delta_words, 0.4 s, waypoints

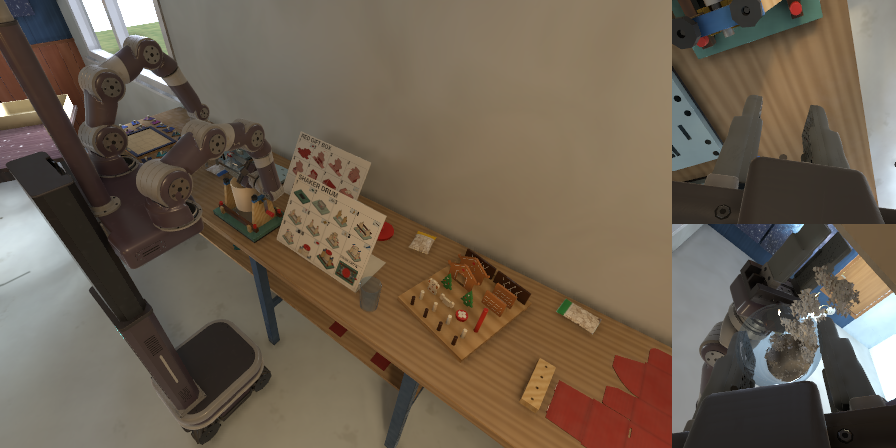R -411 714 1193, -79 -18 59, -49 76 -42, 49. L -526 759 1275, 0 100 -1, -94 0 -35, 33. Base. Camera 993, 0 65 76, 100 0 0

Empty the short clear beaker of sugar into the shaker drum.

R right 5 up 3 tipnear 1 tipleft 6 close 4 L right 0 tipaway 0 B500500500
